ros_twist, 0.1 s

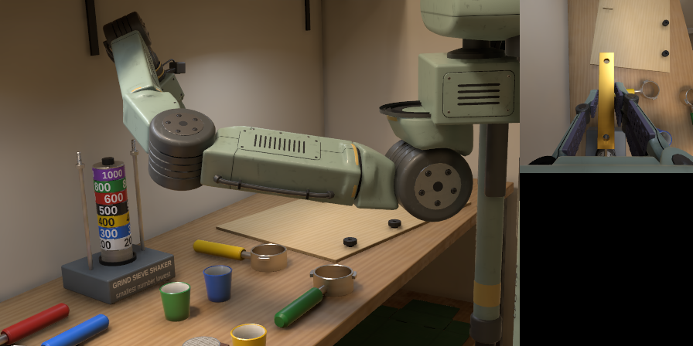R 664 -347 247, -27 -41 -87, -83 55 0, 25. Base. Camera 352 1058 509, 11 -97 -23, -99 -10 -5

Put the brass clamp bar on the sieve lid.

twist: {linear: {x: -0.013, y: 0.054, z: 0.061}, angular: {x: 0.00, y: 0.00, z: 0.00}}
gripper: {position: 0.016}
cmd_vel: {linear: {x: 0.002, y: 0.003}, angular: {z: 0.00}}
